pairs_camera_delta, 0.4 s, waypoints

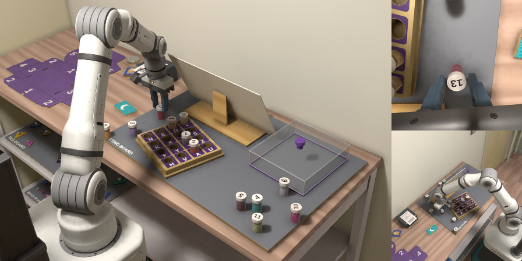R -121 -84 1733, 6 81 58, -74 -36 57, 36. Base. Camera 996, -5 -81 -58

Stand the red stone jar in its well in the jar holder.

position x=+0 y=+1 z=+0 rotation rx=+0.0 ry=-0.3 rz=+0.4 grip=-12 | base forward=+0 left=+0 turn_left=+0.0
